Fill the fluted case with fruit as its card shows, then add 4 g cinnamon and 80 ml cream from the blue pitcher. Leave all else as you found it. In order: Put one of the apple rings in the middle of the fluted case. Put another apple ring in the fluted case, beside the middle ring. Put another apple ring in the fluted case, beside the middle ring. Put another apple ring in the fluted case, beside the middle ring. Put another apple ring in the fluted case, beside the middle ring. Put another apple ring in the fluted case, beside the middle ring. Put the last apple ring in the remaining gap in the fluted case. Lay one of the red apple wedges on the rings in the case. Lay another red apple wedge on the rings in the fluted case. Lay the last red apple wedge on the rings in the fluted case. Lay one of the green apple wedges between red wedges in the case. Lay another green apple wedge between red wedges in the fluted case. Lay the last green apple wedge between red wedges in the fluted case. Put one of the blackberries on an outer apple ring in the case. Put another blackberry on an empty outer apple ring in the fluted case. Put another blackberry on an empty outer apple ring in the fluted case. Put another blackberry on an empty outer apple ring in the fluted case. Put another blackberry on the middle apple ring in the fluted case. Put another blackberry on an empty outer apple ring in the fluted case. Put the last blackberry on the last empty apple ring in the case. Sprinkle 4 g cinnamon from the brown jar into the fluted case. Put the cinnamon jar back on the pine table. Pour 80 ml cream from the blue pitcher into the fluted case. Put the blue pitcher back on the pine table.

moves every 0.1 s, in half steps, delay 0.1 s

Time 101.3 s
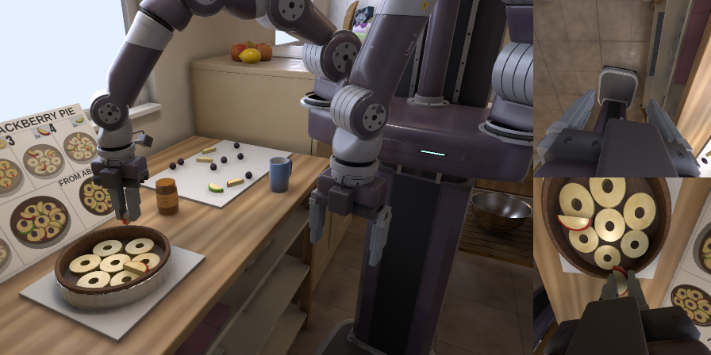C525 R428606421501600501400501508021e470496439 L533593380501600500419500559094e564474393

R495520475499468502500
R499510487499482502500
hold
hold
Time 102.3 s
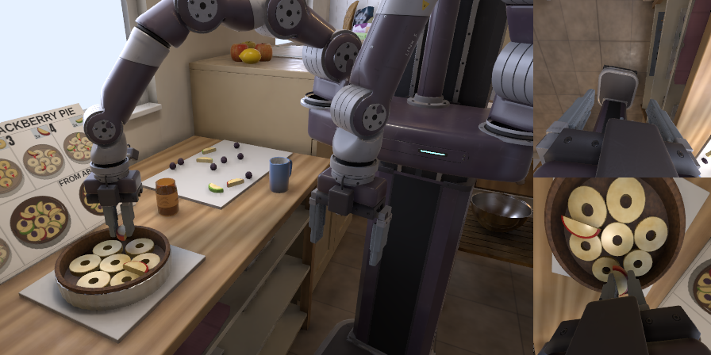C525 R427611418500600500400500493021e469501437 L533593380501600500419500559094e564474392

R502520501
R502516501
R503510499500500500515
R503502499500500500509
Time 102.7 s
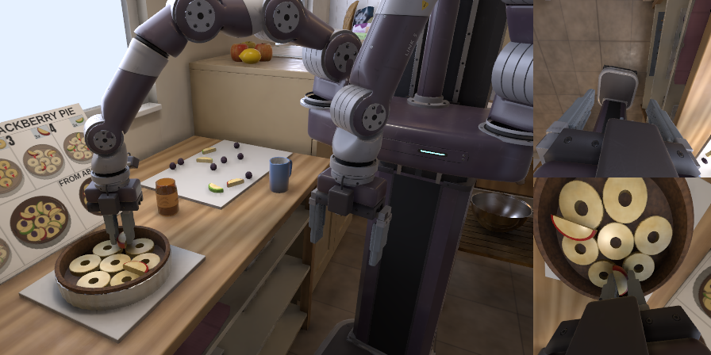C525 R426615418500600500400501493034e468505437 L533593380501600500419500559094e564474392

hold
hold
hold
hold
R503488502
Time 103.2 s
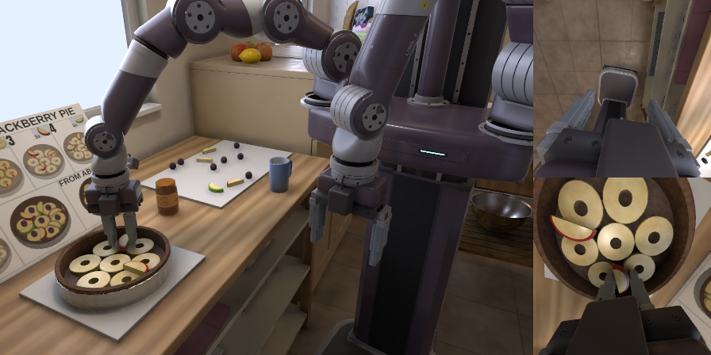C525 R426615418500600500400500493030e468505437 L533593380501600500419500559094e564474392

R505476503
R511464509
R518458519500502500500
R524460528500516500500
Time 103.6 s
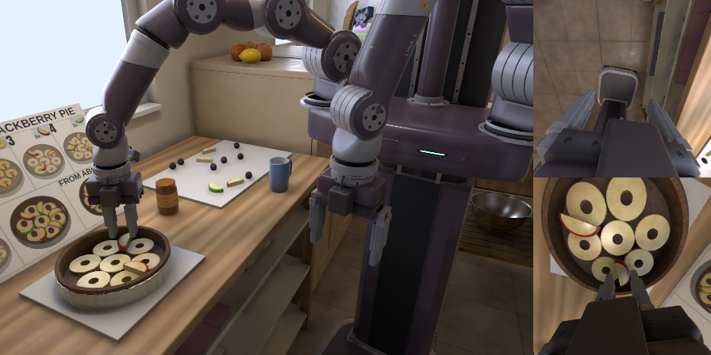C525 R428609420500600500400500494030e470498438 L533593380501600500419500559094e564474392

R532468536500532500508
R537476539498548499500
R537484542497560501500
R537490542499564502500
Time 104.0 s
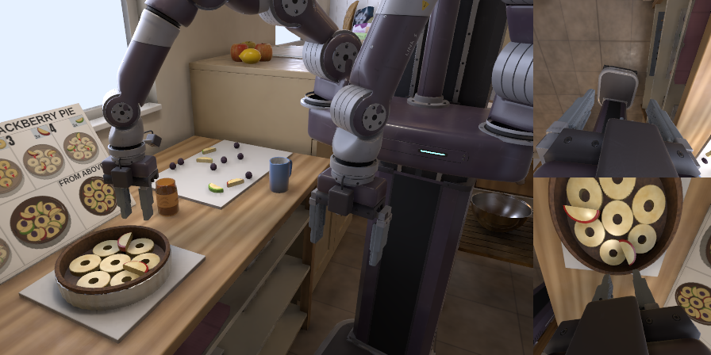C525 R434604427500600499402500521038e472491442 L533593380501600500419500559094e564474392

R539494543500564500500
R539496546498566499500
R538498544498566499500
R538500544500564500500
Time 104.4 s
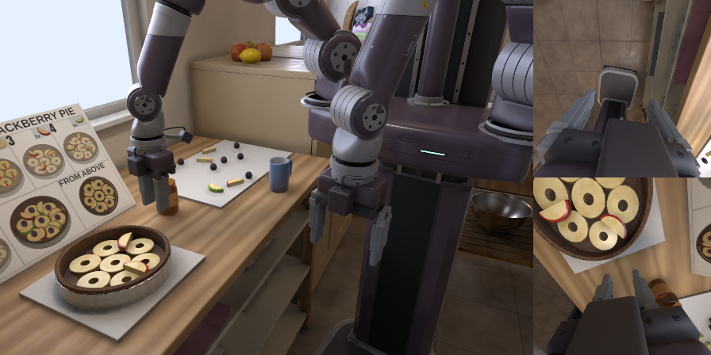C525 R442603437499600498427500569038e475484448 L533593380501600500419500559094e564474392

R538498544500564500500
R536498546499564502500
R535498548499564502500
R533498548499564502500
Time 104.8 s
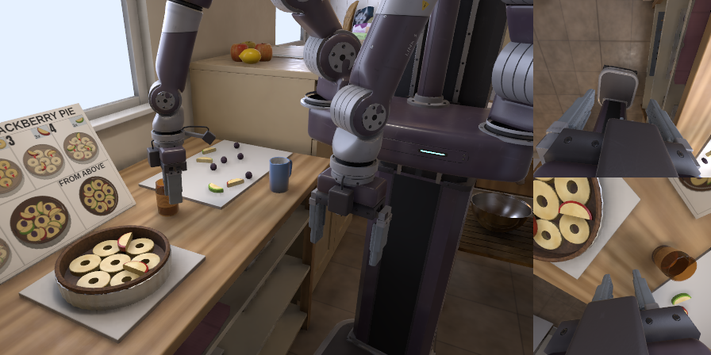C525 R450603447497600499468500595038e478481454 L533593380501600500419500559094e564474392

R531498550500564500500
R530498552502564501500
R529498551502564501500
R529498551502564501500
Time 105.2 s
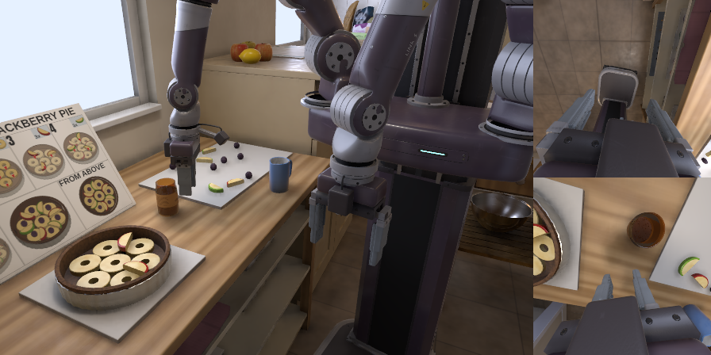C525 R455603457496600500509500600038e479479459 L533593380501600500419500559094e564474392

R528498552502564501500
R525498556502564501500e505496535 Le502500501
R523496556502564501500
R523498556502566501500
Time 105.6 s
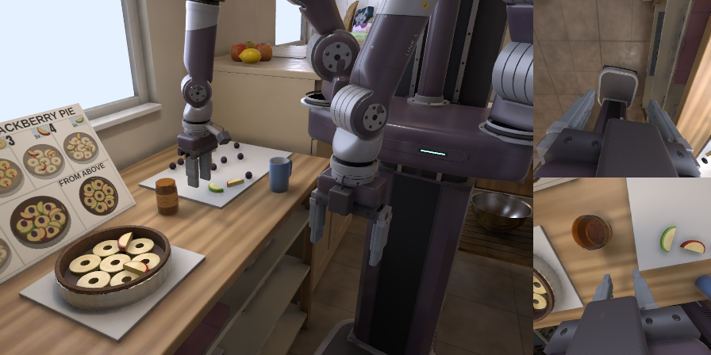C525 R461603469496600503559500581038e481478468 L533593380501600500419500559094e564475392

R523498556502566501500
R523498556502564501500
R523498556502564501500
R523502556502566501500
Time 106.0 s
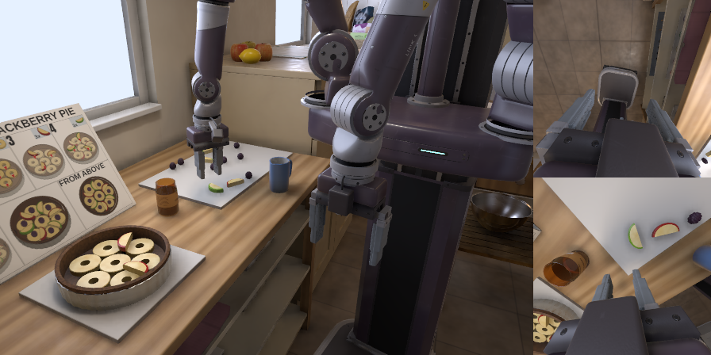C525 R465604481497600504590500544038e486479475 L533593380501600500419500559094e564475392

R524504554504564501500
R525508553504564501500
R523512552503564499500
R524516550503564499500
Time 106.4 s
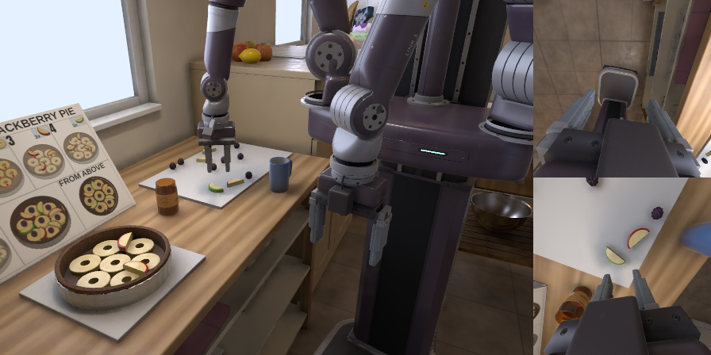C525 R470606492500600506600500497038e490482482 L533593380501600500419500559094e564475392

R524520550503564499500
R522524546503566499500
R521524541503566499500
R521524533503564499500
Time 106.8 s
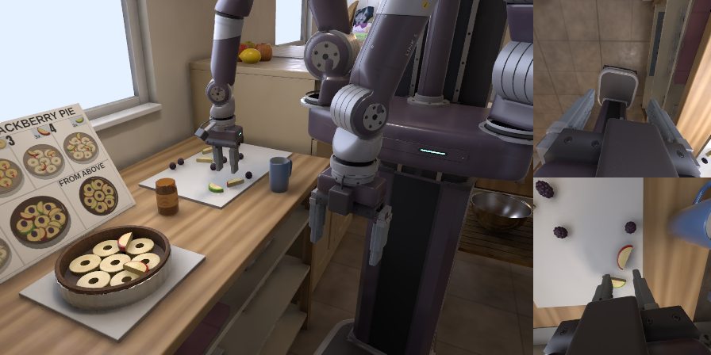C525 R474611501504600506590499456038e492486487 L533593381501600500419500559094e564475392

R517520526503562499500
R512514518503554499500
R508510510502542501500
R504504505502522501500
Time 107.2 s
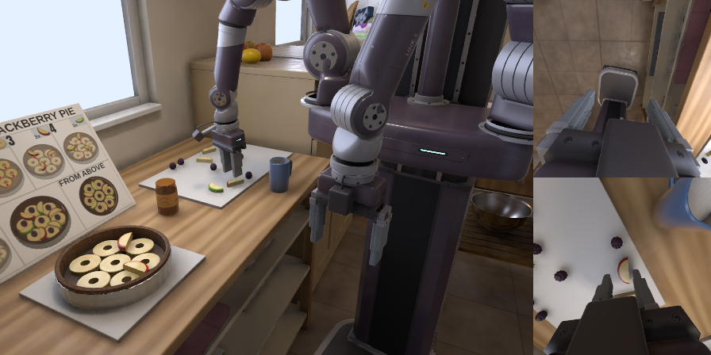C525 R477615506507600505564499423038e493491491 L533593381501600500419500559094e564475392

R503500502
hold
R503498499500500500500
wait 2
R505510496
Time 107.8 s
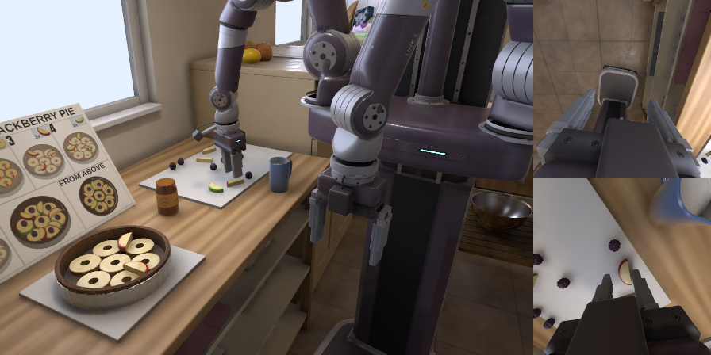C525 R478615506507600505559500419038e493492492 L533593381501600500419500559094e564475392

R507524493
R505528496
R504524498
R503516499
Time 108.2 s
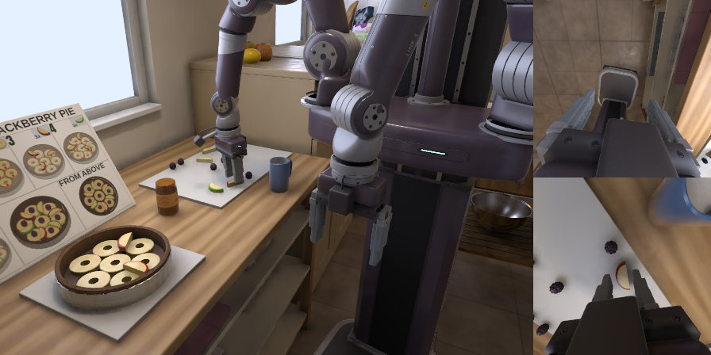C525 R478620505508600505559499419038e492497492 L533593381501600500419500559094e564475392

R501508498502500501481
R500504500
hold
R502498501499500502496
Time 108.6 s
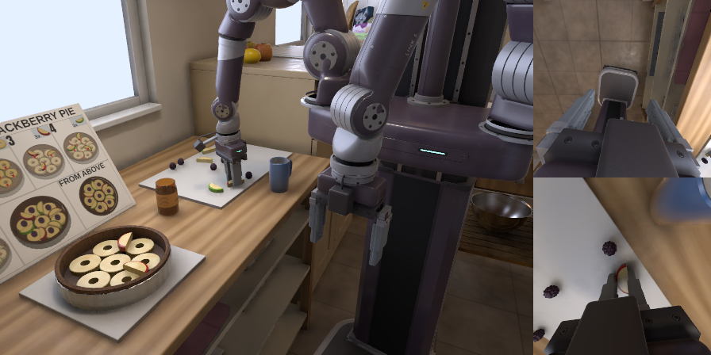C525 R478622505507600505559500419021e492498492 L533593380501600500419500559094e564475392

R503496499
R502480497500500500500
R500462493500498500500
R493444478500484500500
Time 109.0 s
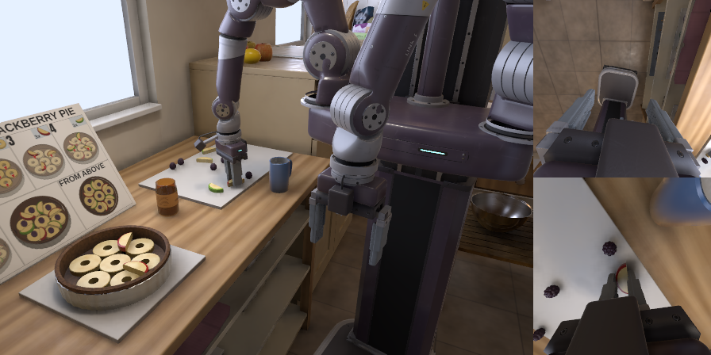C525 R478620505507600505559500419021e493495491 L533593381501600500419500559094e564475392

R486438459500468500500
R476448438499454497500
R467466423499442497500
R464482413498436499500
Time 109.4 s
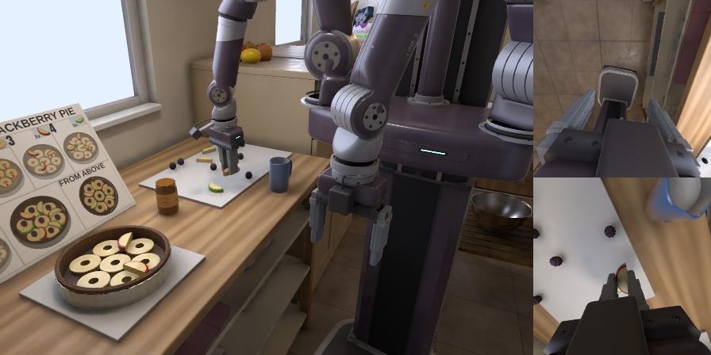C525 R474609495506600508578501437021e493486481 L533593380501600500419500559094e564475392

R462492409497436501500
R464498411497436501500
R465498409497436501500
R463500408497436501500
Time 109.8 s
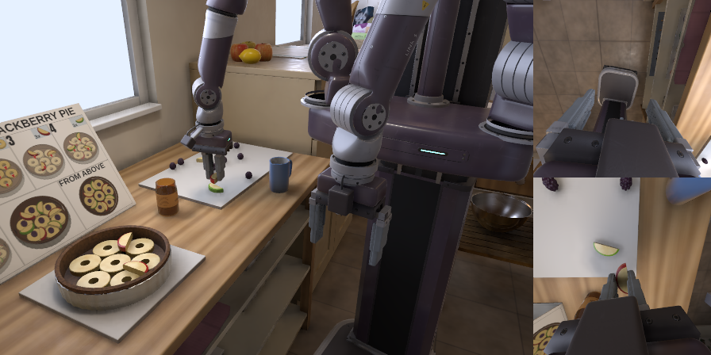C525 R467607479502599510596500474021e491485471 L533593380501600500419500559094e564475392

R460498408497436501500
R462500409498436499500
R461500411498436499500
R457498413498436499500
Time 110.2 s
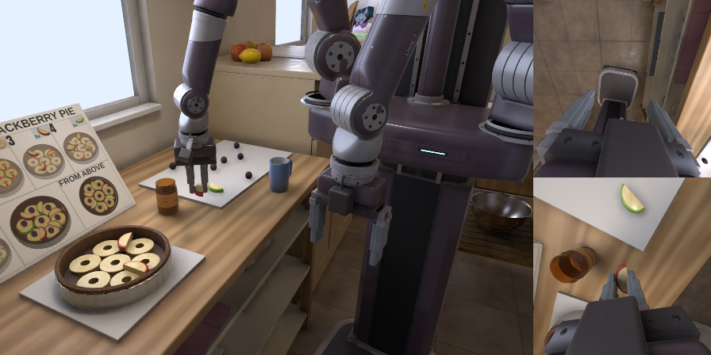C525 R457607458498600510597499526021e486487456 L533593380501600500419500559094e564475392

R453498416497436501500
R450498416497436501500
R448498417498436499500
R445498420498436499500
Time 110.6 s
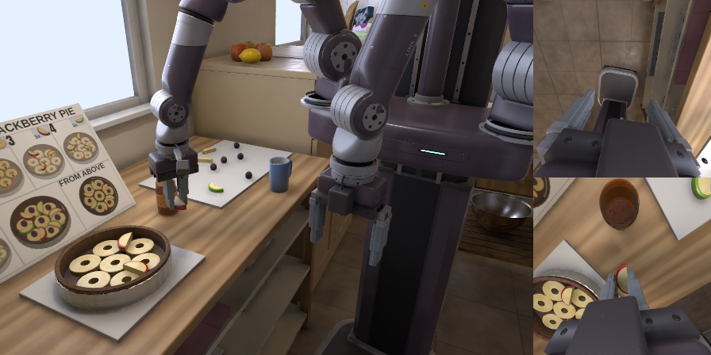C525 R448607442495600507578500562021e483489449 L533593380501600500419500559094e564474393

R444498422499436502500
R444498422499436502500
R445498420500436500500
R445498420498436499500
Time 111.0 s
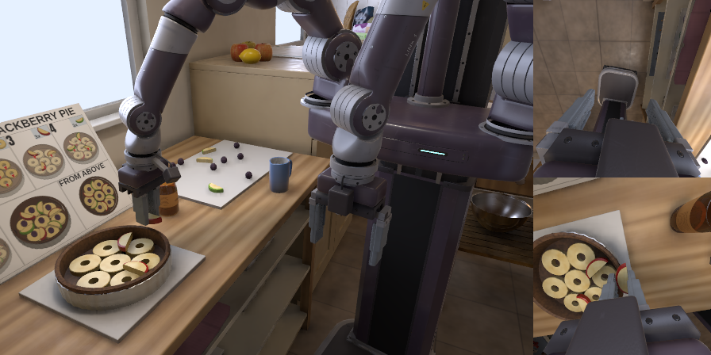C525 R435607423492600504536499593021e478496438 L533593380501600500419500559094e564474393

R446498423497436501500
R446498423499436502500
R450500428499436502500
R459502436499436502500
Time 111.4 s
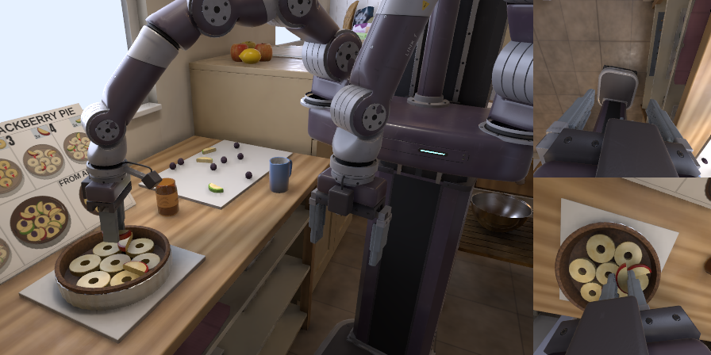C525 R423607407492600500490499599021e473506432 L533593380501600500419500559094e564474393

R468504447499438502500
R478504461499446502500
R488502475499458502500
R494500487500476500500
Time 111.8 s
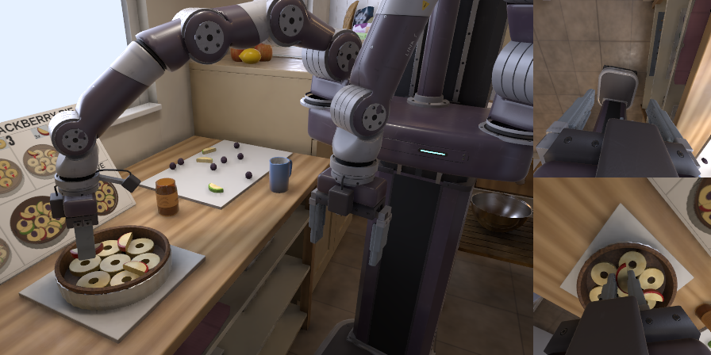C525 R416609397493600496450500587021e471515429 L533593380501600500419500559094e564474393

hold
hold
hold
R501508498
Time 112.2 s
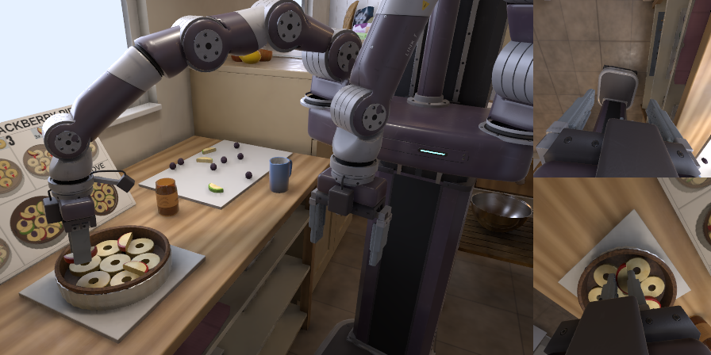C525 R415609395493600496444500583021e471516428 L533593380501600500419500559094e564474393

R499520497
R499524497
R503522499499500502500
R502516501
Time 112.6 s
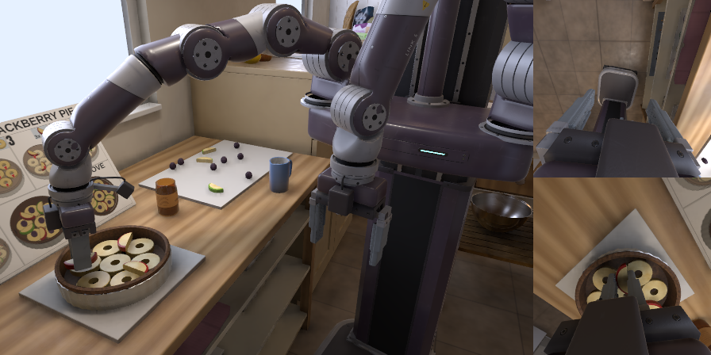C525 R415613395493600496444500583021e470521428 L533593380501600500419500559094e564474393

R503510502500500500515
R503502502500500500509
hold
hold
